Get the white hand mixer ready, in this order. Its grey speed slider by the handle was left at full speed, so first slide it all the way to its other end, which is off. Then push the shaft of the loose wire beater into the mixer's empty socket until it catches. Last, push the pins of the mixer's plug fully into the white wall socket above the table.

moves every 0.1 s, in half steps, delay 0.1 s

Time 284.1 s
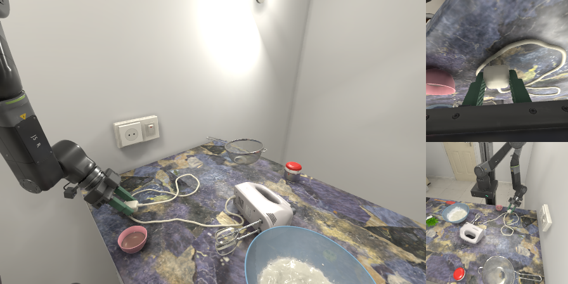C524 R441608364562578508486500599035e407475335

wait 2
R493472499
R485442500502502504500
R482428514508508518500
R486430532514518537500
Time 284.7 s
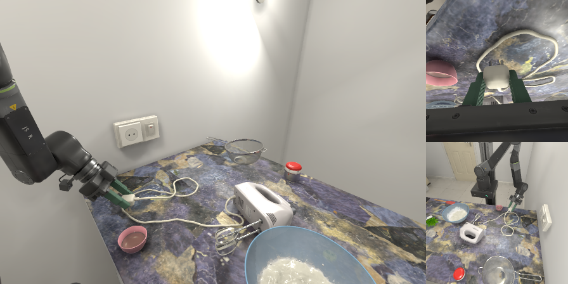C524 R438598365557581509489497599035e410466327

R492444547517524549500
R498460551519526555500
R500466555521526554500
R500466555521526554500
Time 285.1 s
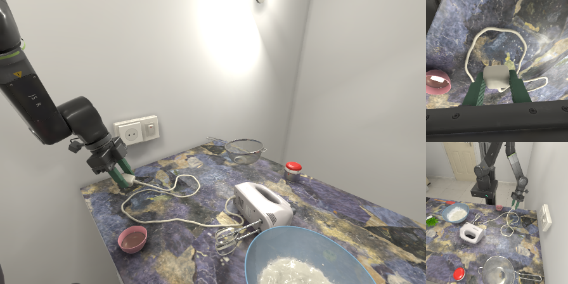C524 R437588378520597515515482597035e424454320

R500468555519524555500
R500470555520524557500
R500472555520526557500
R500474555520526557500
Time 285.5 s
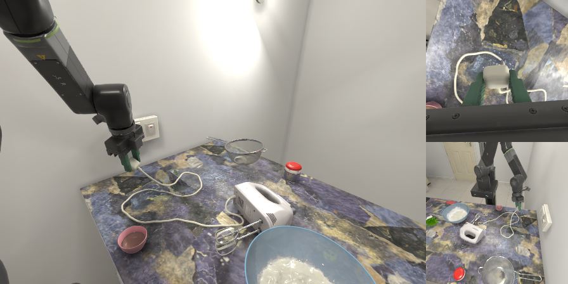C524 R436582390483594529541480589035e436451318

R498476555520526557500
R499476557520526557500
R501476556520526557500
R501478556520524557500
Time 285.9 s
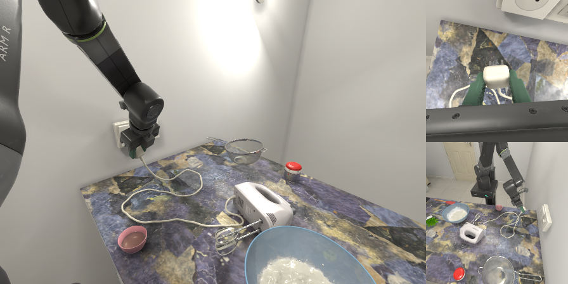C524 R437577403456575549565489576035e449453322

R496480556520522550500
R493482553516518541500
R483488542509510526500
R477494527
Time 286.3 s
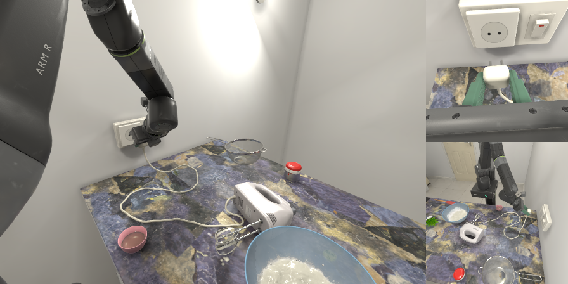C524 R435574413446559560574499567035e457459328

R481498512502500504500
hold
hold
hold
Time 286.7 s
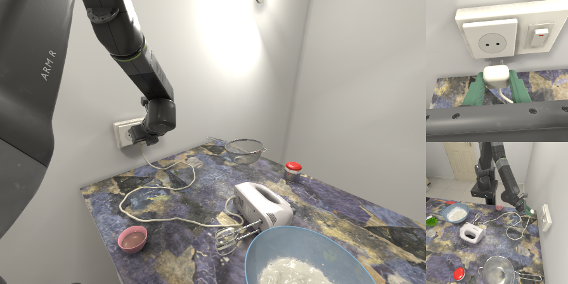C524 R433574415445557561574500567035e456460330

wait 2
R498498494
hold
R498496496
hold
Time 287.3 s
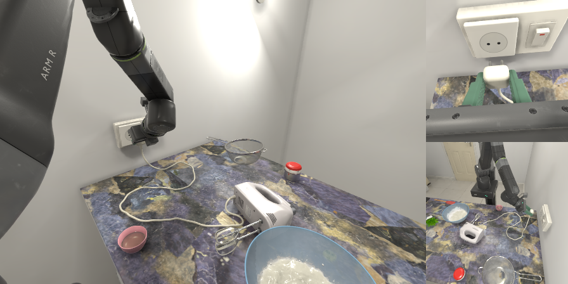C524 R433574415445557560574500567035e456460329

hold
hold
R482498514503502501500
R464498529
R464498529
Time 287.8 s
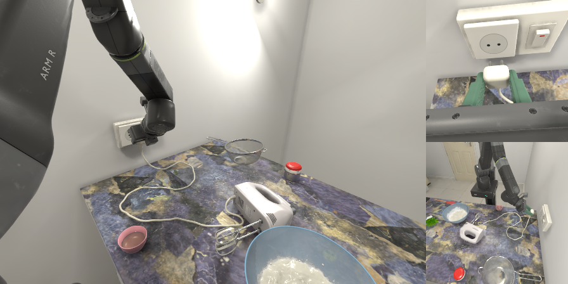C524 R429574418445557561574500567035e454461331

R476496521
R486496513501500502500
R488496512
R488498512
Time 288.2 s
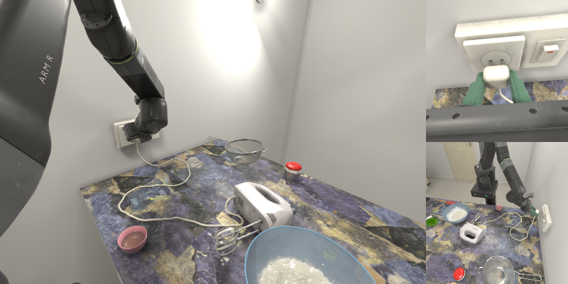C524 R426574422445557561575500567035e451463333

R486496513503500501500
R483496516
R481496517
R480496520
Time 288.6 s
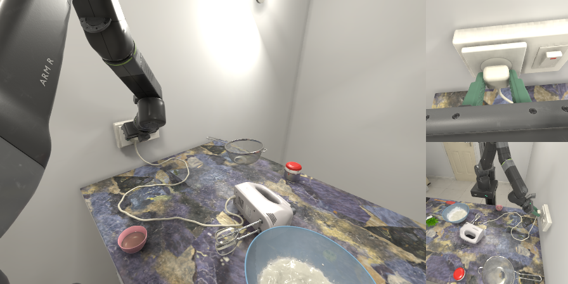C524 R424574424445557561574500567035e450464334

R477496523
R478496520
R481496517
R489496509
